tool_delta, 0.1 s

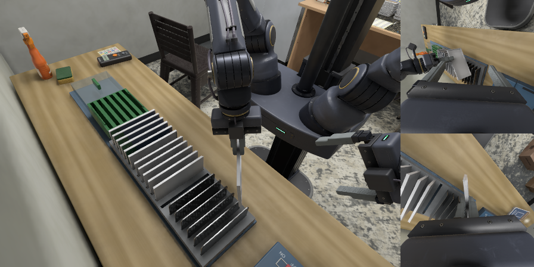R 107 474 390, 18 98 -10, 98 -19 -10, 7. L 278 391 280, -45 71 54, 46 70 -54, 105. Base. Camera 1449, 1 73 68, 100 -2 0

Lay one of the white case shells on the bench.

R511523507493493541493 L500498520 B500500500
